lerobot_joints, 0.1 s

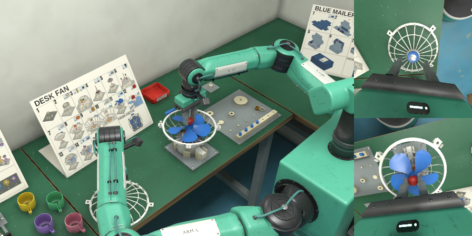R joints 101 10 -89 84 -80 94 -104, 587 49 147, 0 1 -100, 5 100 0, 25. L joints 102 67 -96 103 96 -93 109, 557 408 99, 0 -1 -100, -96 29 0, 58. Torso joints 493. Base. Camera -219 899 1168, 54 -53 -65, -69 -72 1
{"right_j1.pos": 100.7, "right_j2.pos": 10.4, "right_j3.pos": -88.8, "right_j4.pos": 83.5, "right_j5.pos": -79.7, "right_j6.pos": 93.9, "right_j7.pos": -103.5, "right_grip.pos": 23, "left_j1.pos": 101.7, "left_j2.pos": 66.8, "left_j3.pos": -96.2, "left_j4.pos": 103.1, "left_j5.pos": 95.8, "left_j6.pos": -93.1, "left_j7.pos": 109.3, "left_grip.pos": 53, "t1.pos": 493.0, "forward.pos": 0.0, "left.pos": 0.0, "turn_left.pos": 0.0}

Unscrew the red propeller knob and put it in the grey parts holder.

{"right_j1.pos": 100.5, "right_j2.pos": 10.3, "right_j3.pos": -88.3, "right_j4.pos": 83.7, "right_j5.pos": -80.4, "right_j6.pos": 94.5, "right_j7.pos": -132.2, "right_grip.pos": 0, "left_j1.pos": 101.8, "left_j2.pos": 66.8, "left_j3.pos": -96.1, "left_j4.pos": 103.1, "left_j5.pos": 95.9, "left_j6.pos": -93.1, "left_j7.pos": 109.3, "left_grip.pos": 53, "t1.pos": 492.6, "forward.pos": 0.0, "left.pos": 0.1, "turn_left.pos": 0.0}
